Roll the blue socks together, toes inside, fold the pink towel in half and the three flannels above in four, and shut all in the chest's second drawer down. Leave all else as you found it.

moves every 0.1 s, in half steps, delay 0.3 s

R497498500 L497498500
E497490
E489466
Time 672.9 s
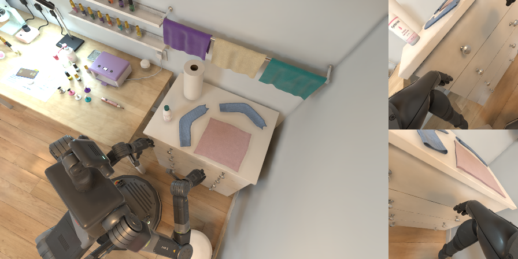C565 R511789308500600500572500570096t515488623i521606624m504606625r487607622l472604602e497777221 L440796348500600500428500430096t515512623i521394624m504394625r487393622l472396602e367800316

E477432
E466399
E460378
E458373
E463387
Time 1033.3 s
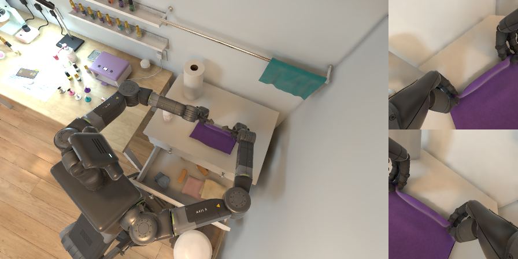C565 R566758363484599497533509594002t517539624i523556625m504555625r488547620l472551609e547693268 L525758382508599486451492413001t515462624i518445625m504448625r488450620l473450609e432704389

R504496514505500497500t499496501i500502500m500503500r500508501l501506500 L506496515505500497500t499502500i501499500m500496500r500495501l500494500
R504496511505500497500t499490501i500507500m500508500r500509500l501507500 L503496513t499508500i500494499m500492500r500493501l499492500
R501494508505500497500t499488500i500510500m500510500r500512500l500508500e498498506 L499494507504500498500t499512500i500489499m500490500r500491500l500490500
R499488504506500499500t500485500i500515500m500512500l499515500e499494502 L499490504505500497500t500515500i500485500m500487500r500485500l499485500
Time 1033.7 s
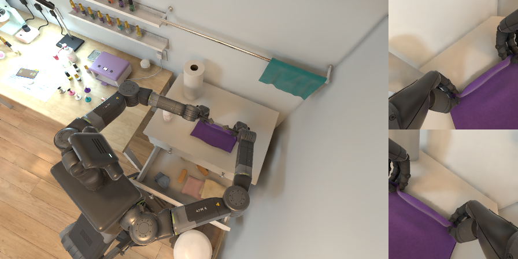C565 R567759366484599499533506594005t516538624i521558625m504558625r488555621l472558609e547695269 L526759385510599489450495413005t516463624i521442626m504444625r487444621l472443609e432705390

R496482502506500499500t500499500i500500501m500499500r500501500l500503500 L499482502505500497500t500501500i500499500m500499500r500498500l501497500
R495468493t500499500i500501500m500501500r500502500l500503500 L495468496t500502500i500499500m500498500r500498500l501497500
R492454488501500498500t500499500i500501500m500503500r500504500l500502500 L492454488t500502500i500498500m500497500r500498500l501497500
R487440474t500491500i500509500m500510500r500511500l500510500 L486442473t500510500i500490500m500490500r500490500l501490500e498468506
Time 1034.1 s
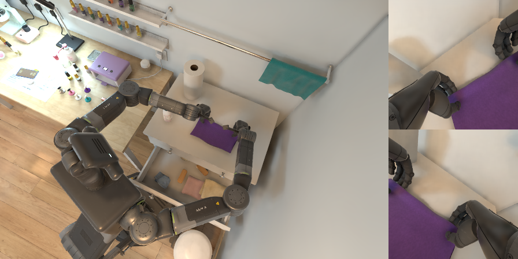C565 R568758368486599503533502594031t515524624i521570625m504570625r488569621l472570610e547694270 L527758387511599492450498413029t515475624i521431625m504431625r487431622l471430610e432704390

R480440461t500499500i500501500m500501500r500502500l500501500 L480438461t500502500i500498500m500498500r500498500l500498500e499464504
R473444450t500496500i500504500m500504500r500504500l500504499 L475444451t500505500i500495500m500496500r500495500l500496499
R475456451t500492500i500508500m500508500r500507500l500507499 L475458451t500508500i500493500m500493500r500493500l500493499
R482476468l501507500 L482476468t500508500l501494500
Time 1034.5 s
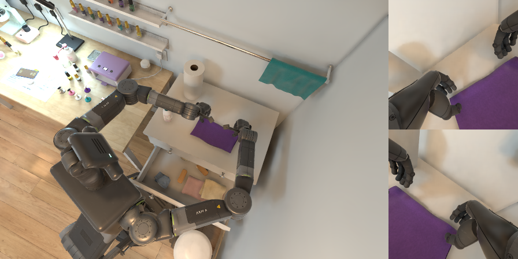C565 R567751366487599505534500594037t515521625i521573626m504573625r488574621l472576610e548690266 L526751385512599493451499413038t515479624i521427625m504427625r487426622l472424610e431701390

R493490487m500505500 Ll501496500
R496498499l500502500 L497498500l500498500
hold
hold
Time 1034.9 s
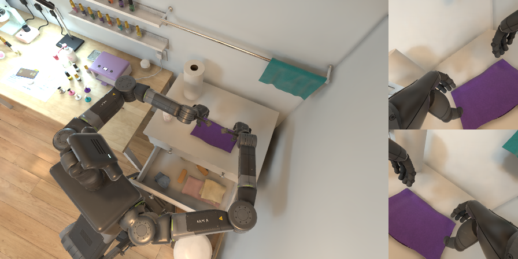C565 R564742357487599505534500594053t515513625i521581626m504581625r488581621l472583609e549685255 L522742376512599493450500413053t515487624i521419625m504419625r487419622l472417609e431696391

R502486494504500498500t500503500m500499500r500498500l500498500 L498496496500504500500t500505500i500495500m500495500r500495500l500495500
R507474488508502496500t500507500i500497500m500498500l500498500 L499496494500510500500i500494500l500496500
R515460484513502493500t500501500i500500499m500499500 L501496496500518500500i500496500
R518450481518502491500t500505499i500497499m500498499 L503496497502524501500l500499500
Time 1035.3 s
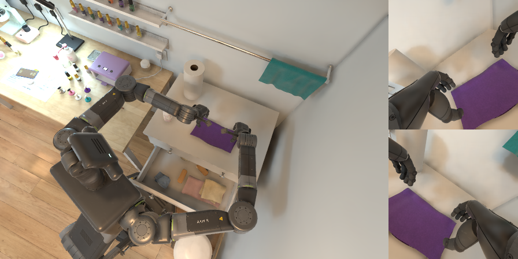C565 R563742357486599505534500594056t515511625i521582626m504582625r488583621l472585609e549685255 L522742377512599493451499413056t515489624i521418625m504418625r487418622l472415609e431696391

R525436479524502489500t500498500i500499500m500499500e500490449 L504496495503530500500
R526426477528502487500t500499500i500498500m500498500r500498500l500498500e498490442 L506494492503534500500
R521422481530502485500t500503500i500498500m500499500e496490445 L508496491500536500500
R513420487530502485500t500501500i500499500m500499500 L511494493500536500500t500502500i500498500m500497500r500497500l500499499
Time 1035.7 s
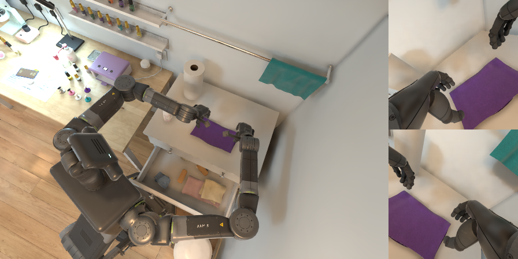C565 R566736355490599513534491594050t515516624i521581625m504581625r488581621l472583609e550684249 L523742376510599492442499419065t515493624i521413625m504413625r487413622l472411609e430696392

R508420496527502486500t500499500m500499500 L509498495500538500500t500505500i500495500m500494500r500494500l500496498
R506420505527504486500t500498500 L509500495502538501500m500495500
R507418513527504486500 L512500494503538500500
R509418520528504484500 L513500493501536498500e503500500
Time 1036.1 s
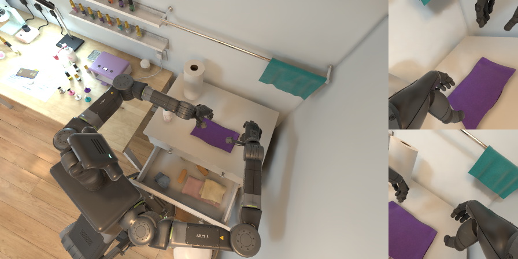C565 R572721352500595532534470589047t515517624i521578625m504579625r488579621l472581609e549682238 L525741374508599490424500435067t515494624i521413625m504412625r487412622l472410609e428696393

R513418526528504484500e499488504 L513500493501538498500
R513418531528504484500 L513500493501538498500
R512420536527504486500 L513502493503536500500
R514424537527504486500 L513506493502536501500
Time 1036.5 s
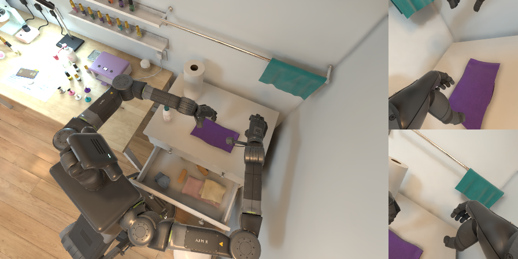C565 R574706355510587549532451581048t515515624i521579625m504578625r488579621l472581609e548681234 L527742373505599490410500456075t515498624i521408625m504408625r487407622l473410609e427697393

R514424537527504486500 L516506493502538501500
R514426537527506486500 L515508491500538500500
R511428540527506486500 L516508490501538498500
R510430542524506486500 L513508493501538498500t500503500i500498500m500498500r500498500l499495498
